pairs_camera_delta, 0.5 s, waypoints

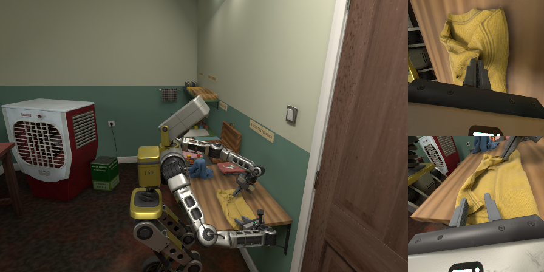R 185 427 1267, -49 -8 87, 87 -10 49, 33. L 188 349 1493, -59 72 37, 77 64 -1, 3. Base. Camera 1570, 3 -95 -31

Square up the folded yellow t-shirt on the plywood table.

R: position x=-1 y=+9 z=+4 rotation rx=+0.0 ry=+0.0 rz=-0.1 grip=-11 | L: position x=+0 y=+0 z=+0 rotation rx=+0.0 ry=+0.0 rz=+0.1 grip=-3 | base forward=+0 left=+0 turn_left=+0.0
